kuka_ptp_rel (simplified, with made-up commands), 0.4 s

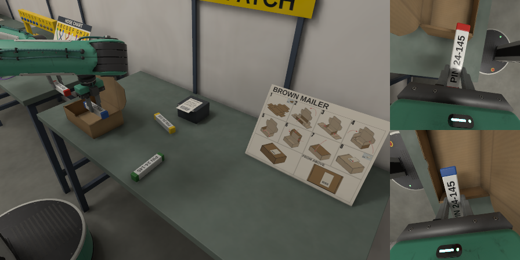R joints 85 36 -111 115 75 -70 -9, 476 -129 130, 1 0 -100, 100 3 1, 29. L joints 60 58 -83 121 77 -64 -29, 456 193 138, 0 -35 -94, -100 -1 0, 29. Torso joints 725. Base. Camera 34 -1159 758, 58 56 -59, 68 -73 -1

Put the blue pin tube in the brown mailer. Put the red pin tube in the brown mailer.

R: PTP_REL {A1 -3.99, A2 -12.79, A3 1.82, A4 -12.38, A5 0.57, A6 0.21, A7 0.97}
R: GRIP(20.5)
L: PTP_REL {A1 -0.07, A2 -0.10, A3 -0.07, A4 -0.05, A5 -0.16, A6 0.04, A7 0.08}
L: GRIP(21.0)
SET_torso({t1 1.2})
